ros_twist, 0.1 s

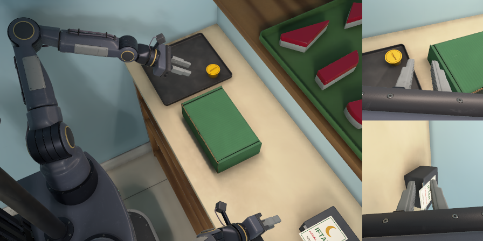R 541 -276 126, 88 1 -48, 48 0 88, 24. L 564 314 160, 77 -35 -53, -42 -91 0, 28. Base. Camera 230 -465 1194, 18 49 -85, 90 -44 -6

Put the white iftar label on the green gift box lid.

right_twist: {linear: {x: 0.014, y: -0.213, z: -0.005}, angular: {x: -0.02, y: -0.38, z: 0.03}}
right_gripper: {position: 0.024}
left_twist: {linear: {x: 0.000, y: 0.000, z: 0.000}, angular: {x: 0.00, y: 0.00, z: 0.00}}
left_gripper: {position: 0.028}
cmd_vel: {linear: {x: 0.000, y: 0.000}, angular: {z: 0.00}}
